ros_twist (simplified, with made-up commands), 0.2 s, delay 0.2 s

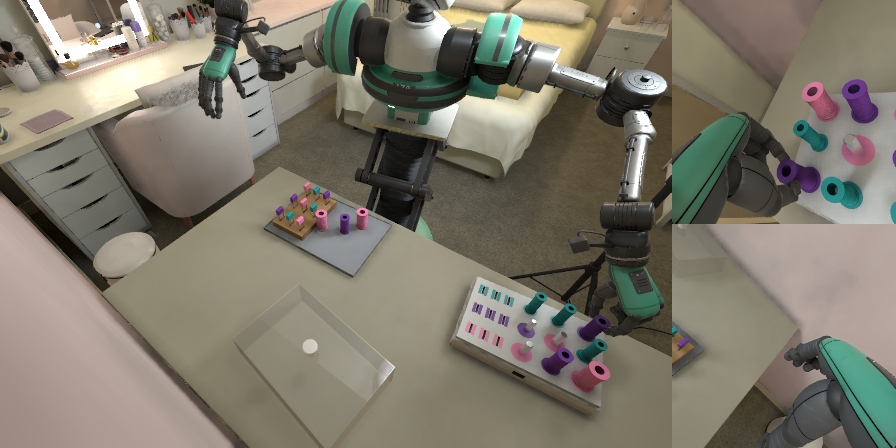R 382 -405 306, 0 0 -100, 100 0 0, 96, tips 15 -12 123, 21 106 124, 4 106 125, -13 107 122, -28 104 102. L 527 558 101, 0 0 -100, -79 -62 0, 11, tips 15 -28 124, 15 -65 125, 7 -45 62, -10 -42 56, -22 -42 51. Base. Camera 1023 209 719, -62 -30 -73, -42 91 -2

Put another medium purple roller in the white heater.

right_twist: {linear: {x: 0.000, y: 0.000, z: 0.000}, angular: {x: 0.00, y: 0.00, z: 0.00}}
right_gripper: {position: 0.096}
right_thumb: {thumb_x: 0.000, thumb_y: 0.000, thumb_z: 0.000}
right_index: {index_x: 0.000, index_y: 0.000, index_z: 0.000}
right_middle: {middle_x: 0.000, middle_y: 0.000, middle_z: 0.000}
right_ring: {ring_x: 0.000, ring_y: 0.000, ring_z: 0.000}
right_little: {little_x: 0.000, little_y: 0.000, little_z: 0.000}
left_twist: {linear: {x: 0.002, y: -0.004, z: 0.005}, angular: {x: 0.00, y: 0.00, z: 0.00}}
left_gripper: {position: 0.010}
left_thumb: {thumb_x: 0.000, thumb_y: 0.056, thumb_z: 0.015}
left_index: {index_x: -0.009, index_y: -0.055, index_z: 0.015}
left_middle: {middle_x: 0.000, middle_y: 0.000, middle_z: 0.000}
left_ring: {ring_x: 0.000, ring_y: 0.009, ring_z: 0.004}
left_little: {little_x: 0.000, little_y: 0.000, little_z: 0.000}
cmd_vel: {linear: {x: 0.000, y: 0.000}, angular: {z: 0.00}}
